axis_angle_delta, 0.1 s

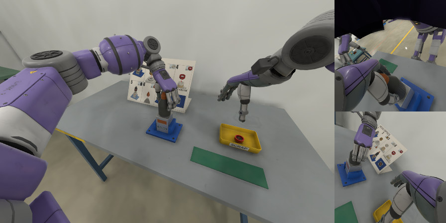R 563 30 1017, 0 0 -100, 77 64 0, 96, tips 15 -12 123, 21 106 124, 4 107 125, -13 107 121. L 522 266 968, 0 0 -100, 29 96 0, 45, tips 17 -17 125, 21 -79 126, 3 -75 125, -12 -70 121. Base. Camera 187 46 1226, 68 43 -59, 53 -85 0

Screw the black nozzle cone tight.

right position: 0.0 0.0 0.0; thumb: 0.0 0.0 0.0; index: 0.0 0.0 0.0; middle: 0.0 0.0 -0.1; ring: 0.0 0.0 0.0
left position: -0.1 0.0 0.0; rotation: 0.03 0.11 -0.99 1.2; gripper: 3.1; thumb: -0.5 -0.7 -0.1; index: 0.1 0.5 -0.1; middle: 0.1 0.2 0.0
base: 0.0 0.0 0.0
